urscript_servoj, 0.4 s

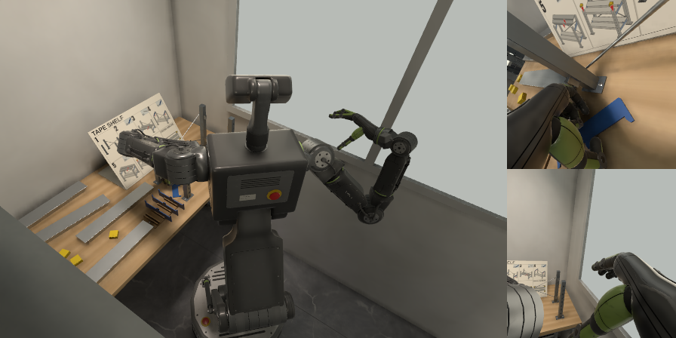R joints 155 139 -63 135 144 -95 27, 120 -319 1246, 40 65 -64, 81 6 58, 96, tips 15 -12 123, 21 106 124, 4 106 125, -13 107 122, -28 104 102. L joints 70 38 -110 98 60 -98 160, 385 275 778, -10 -1 -99, 4 -100 0, 23, tips 17 -20 107, 17 -74 107, 7 -44 74, -10 -40 66, -22 -39 60. Torso joints 458. Base. Camera -654 200 1863, 69 -21 -69, -21 -97 8
servoj([2.7118, 2.4235, -1.1052, 2.3588, 2.5082, -1.6553, 0.4661]) # right
rq_move(0) # right
set_thumb([0.015, -0.012, 0.123]) # right
set_index([0.021, 0.106, 0.124]) # right
set_middle([0.004, 0.106, 0.125]) # right
set_ring([-0.013, 0.107, 0.122]) # right
set_little([-0.028, 0.104, 0.102]) # right
servoj([1.2214, 0.6698, -1.9152, 1.7105, 1.0508, -1.7129, 2.7862]) # left
rq_move(193) # left
set_thumb([0.017, -0.020, 0.107]) # left
set_index([0.017, -0.074, 0.107]) # left
set_middle([0.007, -0.044, 0.074]) # left
set_ring([-0.010, -0.040, 0.066]) # left
set_little([-0.022, -0.039, 0.060]) # left
set_torso([0.458])
set_base([0.000, 0.000, 0.0000])

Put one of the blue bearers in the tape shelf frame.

servoj([1.2143, 0.6670, -1.9165, 1.7072, 1.0462, -1.7089, 2.7894]) # left
set_thumb([0.017, -0.021, 0.107]) # left
set_index([0.017, -0.073, 0.107]) # left
set_middle([0.006, -0.044, 0.074]) # left
set_ring([-0.010, -0.040, 0.067]) # left
set_base([0.000, 0.000, 0.0001])
